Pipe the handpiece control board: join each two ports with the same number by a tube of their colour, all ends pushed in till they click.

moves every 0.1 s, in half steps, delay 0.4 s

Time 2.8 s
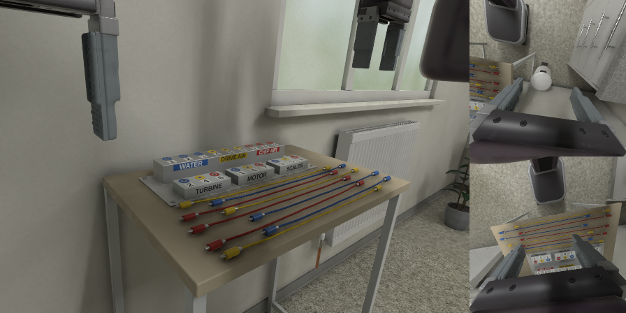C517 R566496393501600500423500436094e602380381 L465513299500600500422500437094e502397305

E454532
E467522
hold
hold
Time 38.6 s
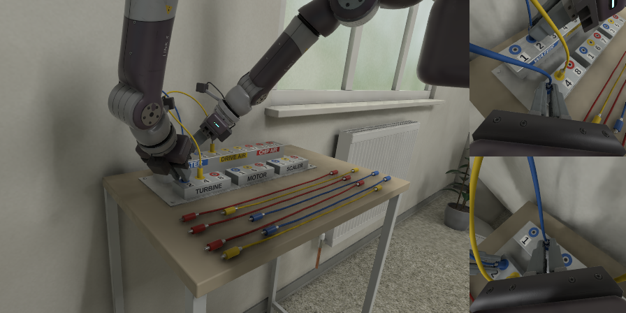C517 R470553431431572502501498600011e557463408 L474558403520573565596499472012e486451352

hold
hold
R510494498 L501494496
R515488497 L500486490
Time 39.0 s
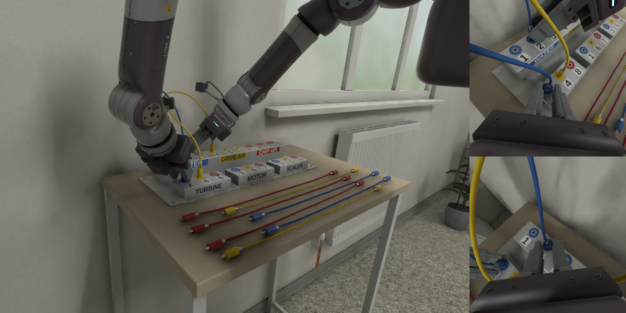C517 R470552431431572502501498600021e556463408 L474558403519573566596500472021e486451352

R531472497 L497470475499498502500
R549454496501500498500 L491450457
R561442495505498494500e509404508 L487434443493496505500e495468478
R565438496512494489500 L484426433485492509500
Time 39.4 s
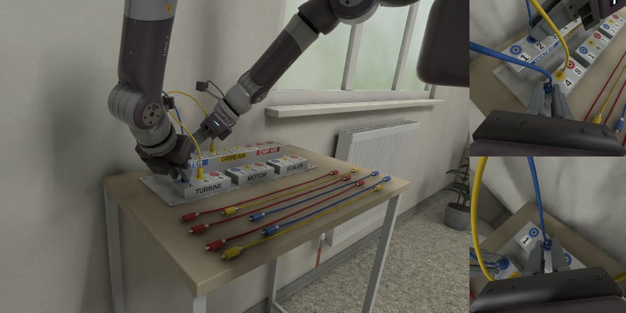C517 R471552431431572502501498600018e556462408 L474557403519573566596500472019e485451352

R565438499517492483500 L486420432480488515500
R565444499518492478500 L489422434478486518500
R570448503520492475500 L496432448474490520500
R579458510521492474500 L508446468471498520500
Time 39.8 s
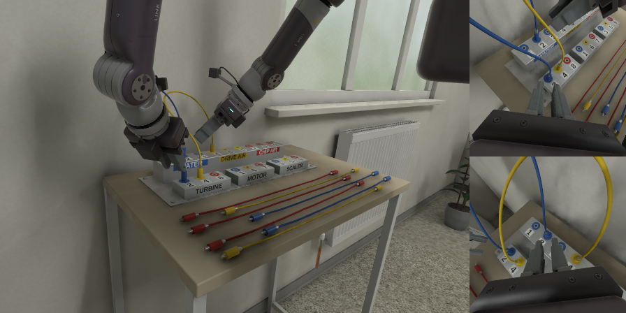C517 R480542431433574504500495600018e558447409 L471546393515575564597502475019e485441346

R591468517521494471500 L521460486471506520500
R602476523520496470500 L531472497472510519500
R608482526517498470500 L536480503472512519500
R609488524514498470500 L539486503473512517500
